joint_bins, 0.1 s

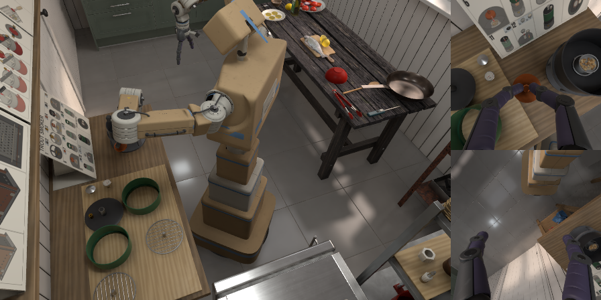R joints 132 18 -106 97 -84 39 75, 371 -174 1236, 0 0 -100, 0 100 0, 126, tips 0 -74 146, 0 74 147. L joints 109 48 -113 117 -73 -20 -99, 447 344 1072, 43 12 -89, 24 -97 -2, 8, tips 0 13 146, 0 -11 146. Torso joints 627. Base. Camera -332 1029 2148, 24 -60 -77, -92 -39 2

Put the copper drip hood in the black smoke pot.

128 128 128 128 128 128 128 255 128 128 128 128 128 128 125 116 131 116 132 132 121 0 128 127 128 128 129 127 128 128 128 128
